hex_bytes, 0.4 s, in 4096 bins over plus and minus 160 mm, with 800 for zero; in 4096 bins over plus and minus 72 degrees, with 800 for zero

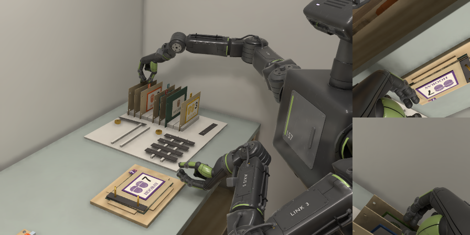R -91 523 1474, -13 99 8, -86 -15 48, 9, tips 15 36 124, 23 60 125, 6 61 125, -10 40 66, -21 39 59. L 57 589 901, -91 -1 41, -4 -99 -11, 14, tips 15 -32 125, 24 -61 126, 7 -62 125, -10 -40 66, -21 -39 60. Base. Camera 1528, 3 42 90, 100 -7 0

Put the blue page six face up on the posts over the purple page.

80C7D190A7D9805802F827FC7DF8218017DA8108007C58108017FF8177F780080A7FE800800800800800D92800800800800800800800800800800800800800800800800800800
